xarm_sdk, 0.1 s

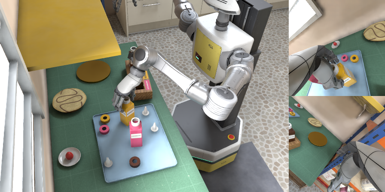R 407 -419 1064, 0 0 -100, 100 0 0, 104, tips 9 -10 133, 25 112 135, 7 113 135, -11 113 131. L 677 167 949, 0 0 -100, -96 -30 0, 59, tips 13 -14 134, 25 -89 135, 7 -89 135, -11 -91 132. Base. Camera 960 938 1815, -31 -63 -71, -90 44 0
right.set_servo_cartesian([406.7, -418.6, 1064.1, -179.9, 0.0, 90.0])
right.set_gripper_position(850)
right.move_thumb(8.8, -10.0, 133.1)
right.move_index(24.9, 112.3, 134.9)
right.move_middle(6.5, 112.7, 135.3)
right.move_ring(-11.4, 113.1, 131.3)
left.set_servo_cartesian([676.5, 167.4, 949.3, 179.9, 0.2, -72.8])
left.set_gripper_position(481)
left.move_thumb(12.6, -14.1, 133.6)
left.move_index(24.9, -89.1, 135.3)
left.move_middle(6.7, -88.7, 135.4)
left.move_ring(-11.1, -90.5, 131.5)
base.move(0.0, 0.0, 0.0)

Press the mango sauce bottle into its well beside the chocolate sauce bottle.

right.set_servo_cartesian([406.8, -418.6, 1064.1, -179.9, 0.0, 90.0])
left.set_servo_cartesian([676.7, 167.0, 933.5, 179.8, 0.1, -72.8])
left.set_gripper_position(417)
left.move_thumb(13.6, -18.1, 133.6)
left.move_index(24.8, -84.1, 135.3)
left.move_middle(6.7, -83.7, 135.4)
left.move_ring(-11.1, -85.5, 131.5)
base.move(-0.1, 0.2, 0.0)
